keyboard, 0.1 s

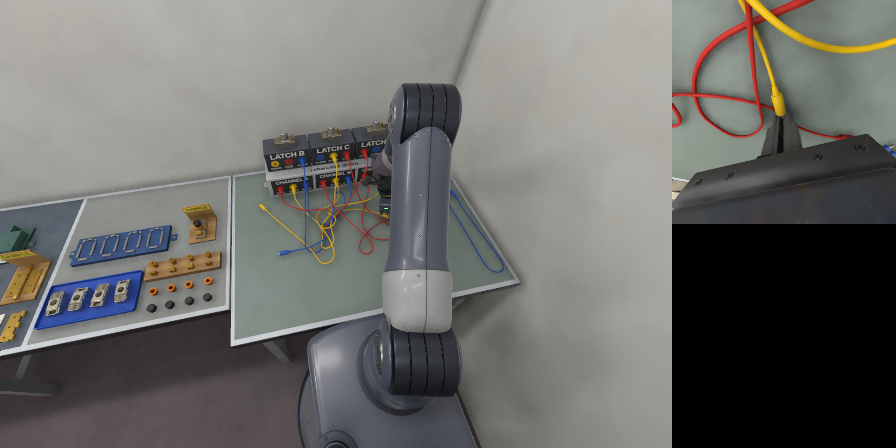R 196 737 547, 25 96 -9, 32 0 95, 4. Base. Camera 753, 0 82 57, 100 0 0

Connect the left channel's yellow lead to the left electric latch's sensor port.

> f1 z16
